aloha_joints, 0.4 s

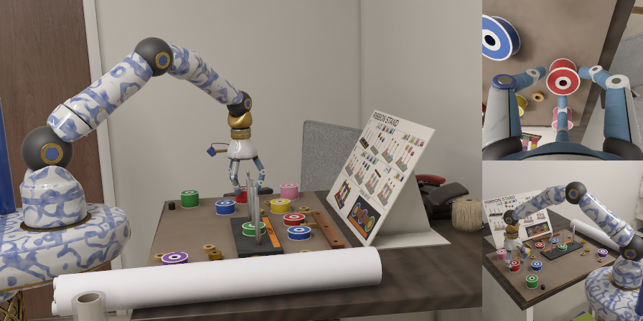R joints -9 48 16 76 -14 57 -18, 594 176 54, 0 0 -100, 71 70 0, 59, tips 0 -38 146, 32 19 146, -32 18 146. Torso joints 528. Base. Camera 68 -1286 449, 33 92 -20, 94 -35 -5
[-0.150, 0.844, 0.276, 1.330, -0.243, 1.000, -0.306, 0.41, 0.000, -0.038, 0.146, 0.032, 0.019, 0.146, -0.032, 0.018, 0.146, 0.528, 0.000, 0.000, 0.000]

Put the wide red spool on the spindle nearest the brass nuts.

[-0.151, 0.845, 0.276, 1.328, -0.243, 1.000, -0.306, 0.35, 0.000, -0.033, 0.147, 0.028, 0.016, 0.147, -0.028, 0.016, 0.147, 0.528, 0.000, 0.000, 0.000]
